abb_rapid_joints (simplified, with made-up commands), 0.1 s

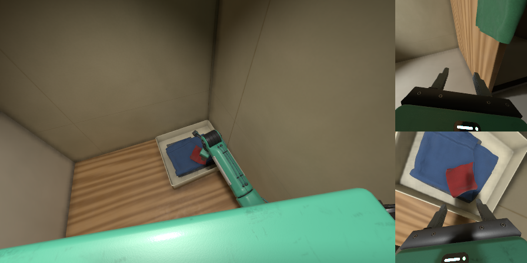R joints 9 3 -21 97 1 -92 -31, 541 -126 182, 24 1 -97, 77 -61 18, 72. L joints -51 20 -37 83 -110 -85 32, 43 304 98, 84 52 -17, -33 24 -91, 60. Torso joints 938. Base. Head -9 52. Camera 126 -11 923, 61 -9 -78, -15 -99 0
T_ROB_R: MoveAbsJ [9.4,2.7,-20.8,97.4,1.5,-92.0,-31.4], v10, fine, tool0;
T_ROB_R: g_MoveTo 72.4;
T_ROB_L: MoveAbsJ [-50.6,20.3,-36.6,83.2,-110.0,-84.9,32.4], v10, fine, tool0;
T_ROB_L: g_MoveTo 60.4;
Set_torso [938.3];
Set_base [0.0,0.0,0.0];
Set_head [-8.6,51.7];

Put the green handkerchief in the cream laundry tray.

T_ROB_L: MoveAbsJ [-49.5,19.5,-39.9,73.6,-116.7,-90.3,36.4], v400, fine, tool0;
Set_head [-8.5,51.8];
